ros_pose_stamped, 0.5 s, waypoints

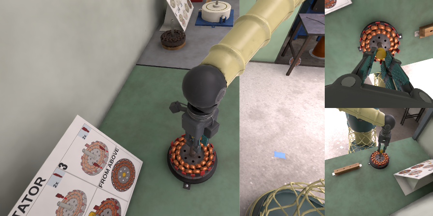R 613 206 155, 0 -1 -100, -20 -98 1, 24. Camera 499 455 640, 45 -47 -76, -79 -61 -9
pose: {position: {x: 0.6126, y: 0.2063, z: 0.1550}, orientation: {x: 0.995, y: -0.101, z: 0.003, w: 0.006}}
gripper: {position: 0.0235}

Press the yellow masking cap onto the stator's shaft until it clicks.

pose: {position: {x: 0.6129, y: 0.2072, z: 0.1579}, orientation: {x: 0.995, y: -0.099, z: -0.001, w: 0.005}}
gripper: {position: 0.0000}
